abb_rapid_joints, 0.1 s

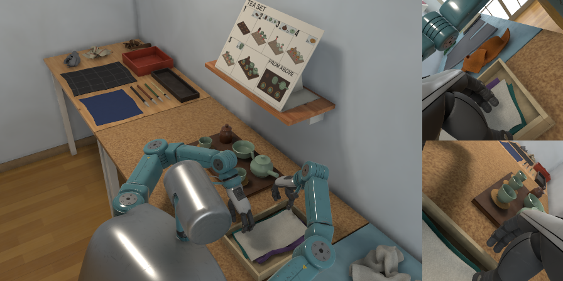R joints 112 3 -66 52 95 -80 -38, 666 41 67, 0 -3 -100, 8 100 -3, 44, tips 15 17 125, 21 77 125, 4 77 126. L joints 109 44 -72 119 109 -67 -21, 473 64 66, -1 -6 -100, 8 99 -6, 44, tips 15 -18 125, 21 -77 126, 4 -76 126. Torso joints 57. Base. Camera -213 -587 1098, 53 62 -59, 77 -64 1
T_ROB_R: MoveAbsJ [111.8,3.2,-66.2,51.9,95.2,-79.6,-38.4], vmax, fine, tool0;
T_ROB_R: g_MoveTo 44.4;
T_ROB_R: Set_thumb [15.1,17.3,124.8];
T_ROB_R: Set_index [21.1,76.6,125.4];
T_ROB_R: Set_middle [4.3,76.8,125.5];
T_ROB_L: MoveAbsJ [109.3,43.9,-71.8,118.5,108.6,-66.7,-21.1], vmax, fine, tool0;
T_ROB_L: g_MoveTo 44.0;
T_ROB_L: Set_thumb [15.2,-17.6,124.8];
T_ROB_L: Set_index [21.1,-76.7,125.8];
T_ROB_L: Set_middle [3.9,-76.4,125.5];
Set_torso [57.0];
Set_base [0.0,0.0,0.0];

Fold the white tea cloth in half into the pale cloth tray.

T_ROB_R: MoveAbsJ [114.0,3.0,-67.5,50.4,98.1,-79.5,-38.7], vmax, fine, tool0;
T_ROB_R: g_MoveTo 52.4;
T_ROB_R: Set_thumb [15.1,13.0,124.7];
T_ROB_R: Set_index [21.0,80.5,125.4];
T_ROB_R: Set_middle [4.3,80.5,125.4];
T_ROB_L: MoveAbsJ [112.5,43.1,-72.2,117.5,110.4,-68.1,-20.3], vmax, fine, tool0;
T_ROB_L: g_MoveTo 52.0;
T_ROB_L: Set_thumb [15.2,-13.3,124.8];
T_ROB_L: Set_index [21.1,-80.4,125.7];
T_ROB_L: Set_middle [3.9,-80.2,125.7];
Set_base [-0.1,0.2,0.0];
